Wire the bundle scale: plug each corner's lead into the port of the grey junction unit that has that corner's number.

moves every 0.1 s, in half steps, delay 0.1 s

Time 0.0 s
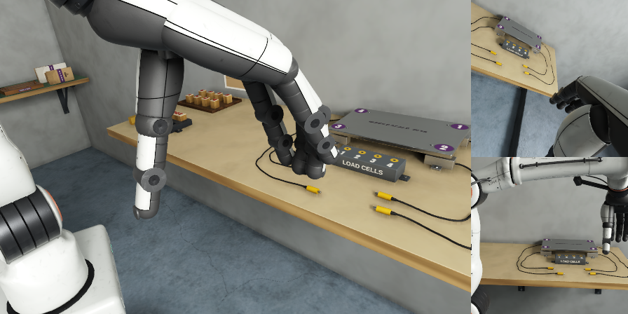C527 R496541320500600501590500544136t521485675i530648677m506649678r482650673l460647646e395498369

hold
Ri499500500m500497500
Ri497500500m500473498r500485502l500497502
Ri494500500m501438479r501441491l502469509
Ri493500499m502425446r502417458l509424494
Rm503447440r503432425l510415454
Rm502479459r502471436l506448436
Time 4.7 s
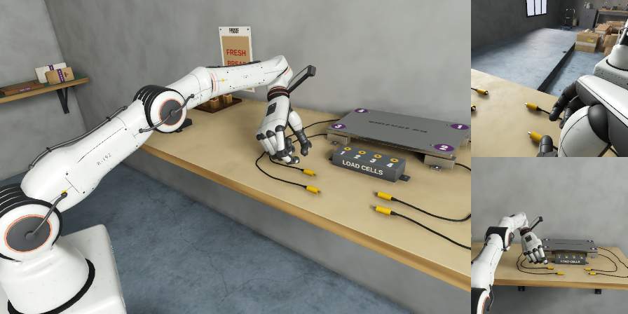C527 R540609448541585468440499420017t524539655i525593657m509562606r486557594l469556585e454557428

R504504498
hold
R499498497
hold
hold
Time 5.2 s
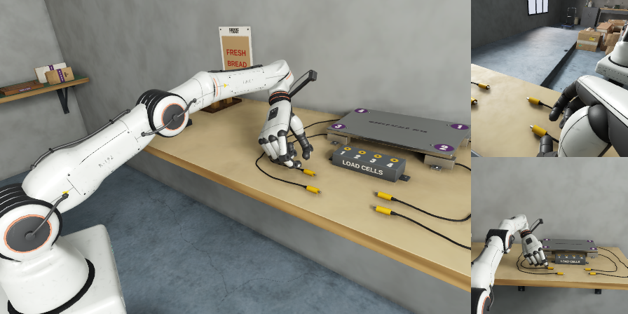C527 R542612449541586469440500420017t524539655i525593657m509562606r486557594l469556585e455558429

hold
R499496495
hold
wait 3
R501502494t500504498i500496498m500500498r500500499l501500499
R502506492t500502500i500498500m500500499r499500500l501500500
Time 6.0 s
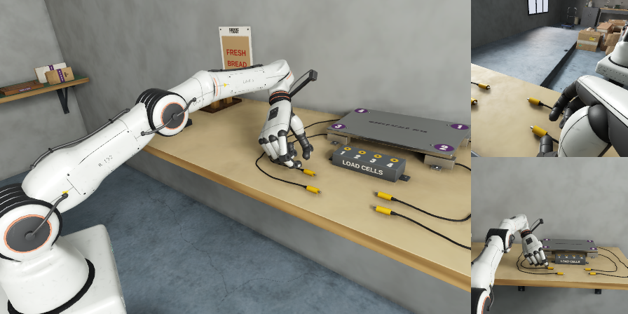C527 R542612449541586469440500420017t524539655i525593657m509562606r486557594l469556585e455558428

R505508491t500505498i500495498m500500498r500500498l501500499
R505506491501498498500t501509497i502491497m500500496r500500496l500500496
R505506491t500499500i500499500m500500501r500500501l500500501
R502506492t500496502i499504502m500500503r500500502l500500502
R502510492
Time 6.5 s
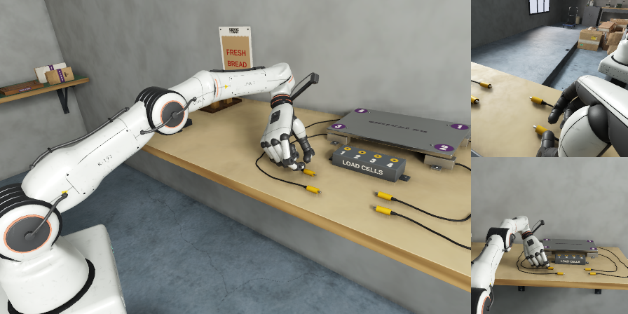C527 R543614447542585470441500419008t525545653i525588655m509561603r486557593l470555583e455556427

R504508493
R503508495
R503508495
R501508494500498500500
R500508496
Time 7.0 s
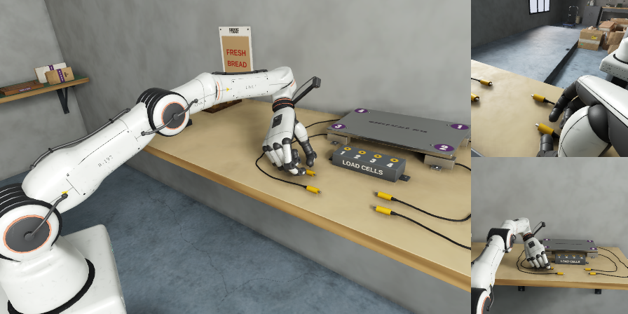C527 R544617446542586470441500419013t524542655i524591656m509562605r486557594l470556585e455557427

R499508497
R499508497
R499506497
R499504497
R499504497
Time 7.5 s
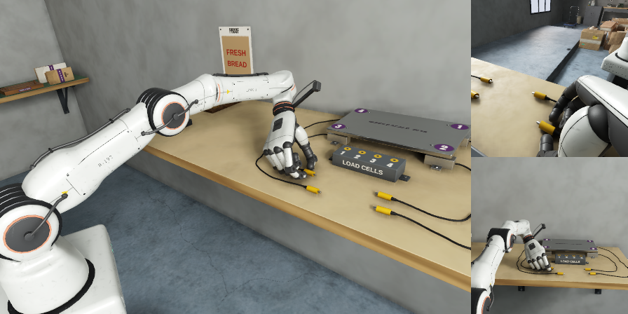C527 R545619446542585470442500419013t524542655i524592656m509562605r486557594l470556585e456557427

R499506497
R499498497
hold
hold
hold
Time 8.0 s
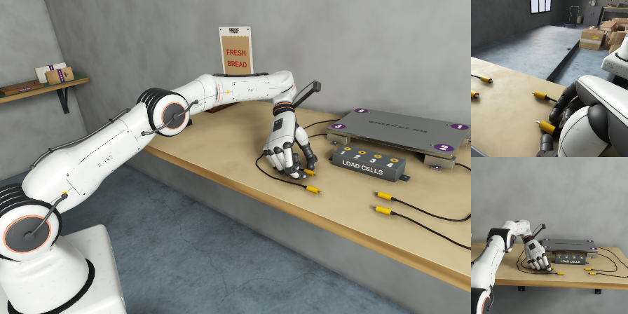C527 R545619446542586470442500419013t525542655i524592656m509562605r486557594l470556585e456557427

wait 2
R498500499t500507500i501495500
hold
Ri500495500
R498500496i500495500
Ri500495500
R499500497t499501500i500495500
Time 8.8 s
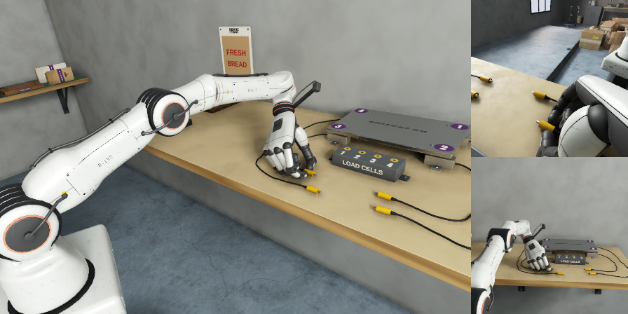C527 R544619446542586470442500419003t525549655i525584657m509561605r486557594l470556585e455557427

Rt499503500i501495500
Rt499500499i500498499
Rt500505497i501494496m500500497r500500497l501500497
Rt501510495i502490494m500499495r500500496
Rr500500496l501501496
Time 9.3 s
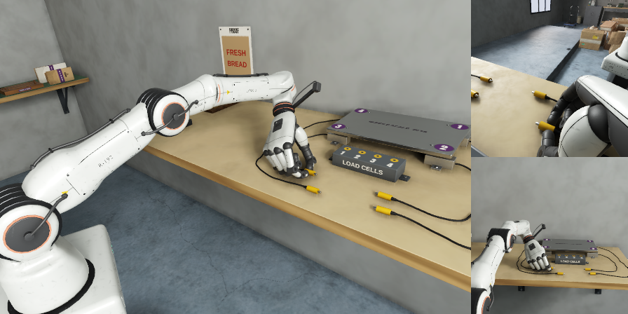C527 R545619446542586470442500419000t525550653i526581655m509562603r486557592l470556583e456557427

R499496497t501507498i501494498m500500495r500500496l501501496
R500482496t500505499i500496499m500500495r500500496
R503464495501496503500t501505499m500500496r500501496l500501497
R512444491499478511500m500500496r500501496l500501497
R523434488493458521500t501507498i501493497m500500496r500501496l500501497
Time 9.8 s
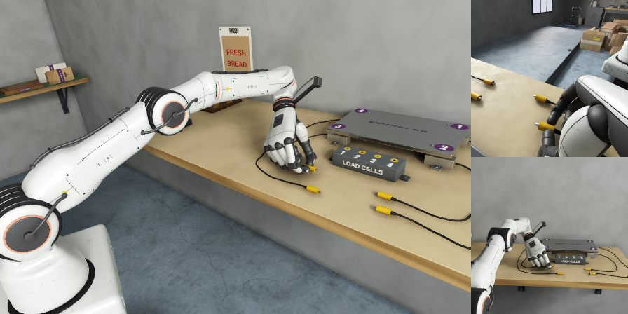C527 R546613445541587472447498415000t524550654i526581656m509561595r486558585l470558577e455554426

R531436486487438532500m500500496r499501496l500501497
R535452488483426538500t501508497i501492496m500501497r499501497l500501497
R539460488480422539500t502509496i502491495m500502498r499501497
R542462487477420540500t502510496i502490495m500502498r500502498l500501498
R544466488474422538500t502512495i502488494m500502498
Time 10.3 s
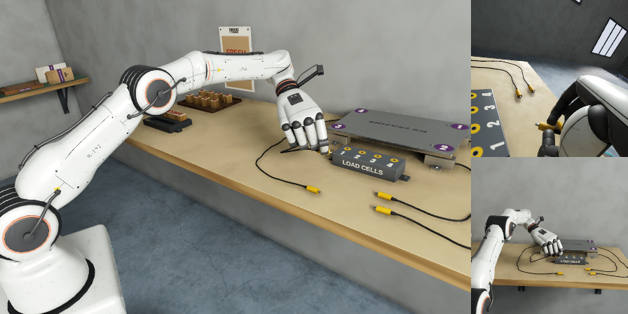C527 R555601442523595480515476404000t525551654i526581656m509563590r486559580l469559573e451540420

R547470490469420538500t502513494i502487493r500502499
R551474492466422536500
R551476495463424532500t502513494
R550480496462426531500
R552482497458426529500
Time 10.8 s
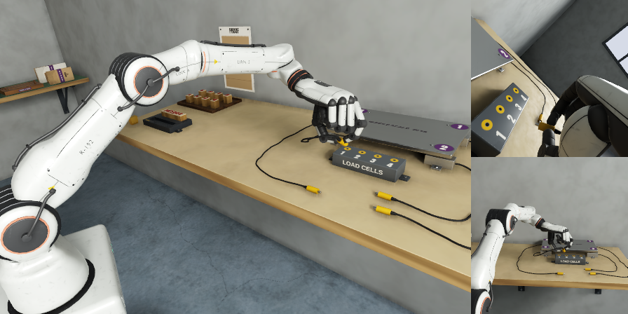C527 R566594440510592462577469444000t525551654i526580656m509564589r486561579l469560572e449535416

R554484498456424525500
R553488505452426523500
R552492509450426520500
R555498513451428518500
R559512522459442511500
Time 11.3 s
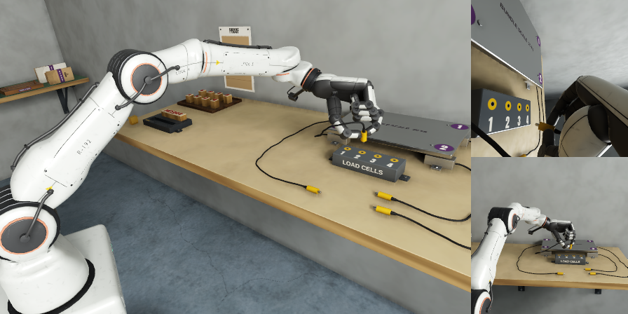C527 R582590439524571434597484519000t525551654i526580656m509564589r486561579l469560572e450533413

R559530529474462506500
R543540522487480502500
R520534509
R503518502
Rt501511495i502488494
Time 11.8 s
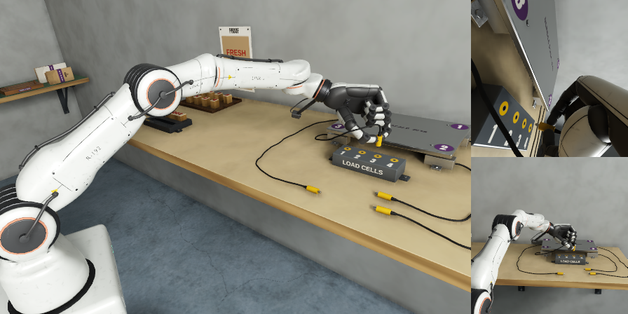C527 R593597444537560429590495543000t525551654i526580656m509564589r486561579l469560572e455541415

Rt501507497i502492496
R501498498501498498500t501506498i501494497
hold
hold
R499506497495500501500
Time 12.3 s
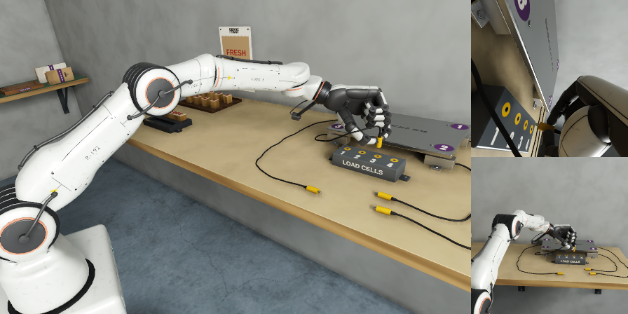C527 R593597444538560430590494544000t524551654i526581656m509564589r486561579l469560572e455540414

R499514495489500503500
R500520496491500504500
R500516496495500501500
R499512497
R498510499498500499500
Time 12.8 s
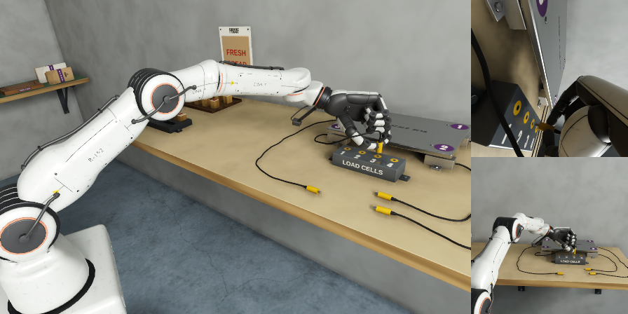C527 R594601443537556426590499544000t524551654i526581656m509564589r486561579l469560572e457544416

R498510499
R498510499
Ri501493497
Rt501508496i501492496
R498504496t502510496i502490496
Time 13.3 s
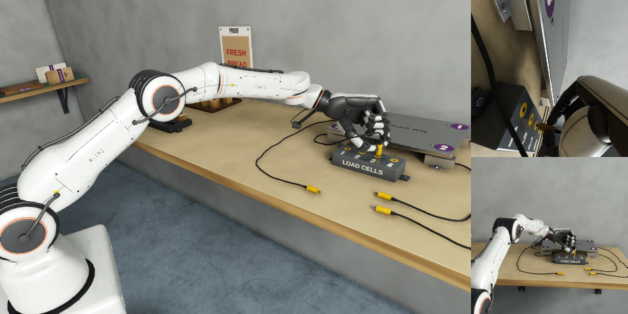C527 R594603443537556426590498544000t524551654i526580656m509564589r486561579l469560572e457545416

Rt502511496i502489495
Rt503515493i503485492m500500501l501500501
R498506496t504524488i505477486m500499502r500500501l501499501
R498508496t505529484i506472482m500500501
R498510496t505529483i506472481r499500500
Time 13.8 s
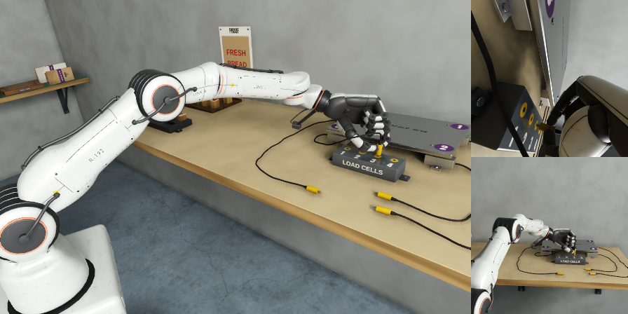C527 R593603443538556426590498544000t523552654i526580657m509564590r486561580l469559573e457544416

R498512496
R498514496t506529483i507471481m500500499l500501499
R496518495r500501499
R496518495
R496520495
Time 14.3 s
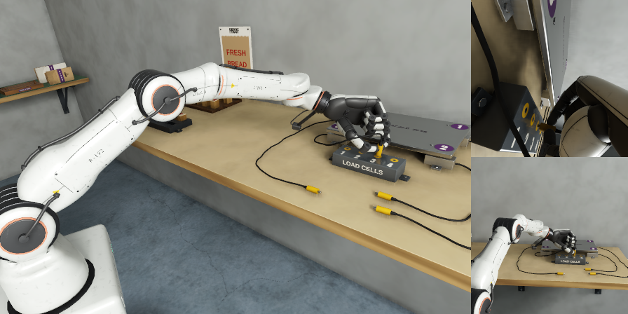C527 R594604443538555426590498544000t523553654i526580657m509564589r486561579l469560572e457545416

R496524495
R496526495
R494528494
R494530494
R494534494
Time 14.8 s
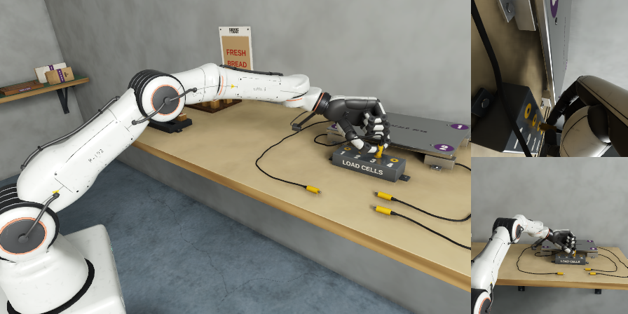C527 R593605443538556426590497544000t522553654i526581657m509564589r486561579l469560572e457545416

R495530493
R495534493
R495538493
R495540493
R500498496499500502500
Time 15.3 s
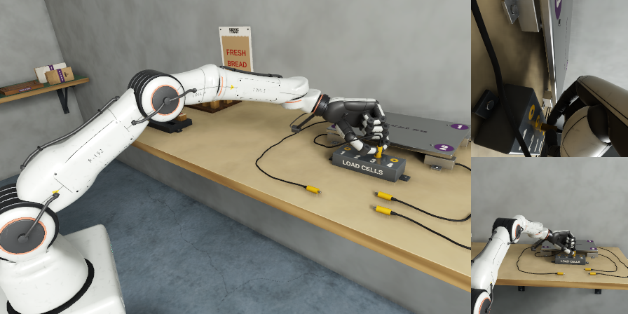C527 R593606444539555426590497544000t520553653i526581657m509564589r486561579l469560572e457545416

hold
R499498495499500502500
R499500495
hold
hold
R499496493499500502500
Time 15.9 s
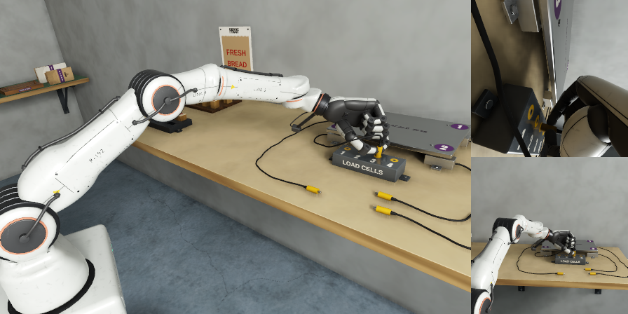C527 R593605444538556426590498544000t521553654i526580657m509564589r486561579l469560572e457545416

R499494493
R501492494
hold
hold
Rt507529483i507471480
Rt506520489i505480487m500499504r500499502l501499502
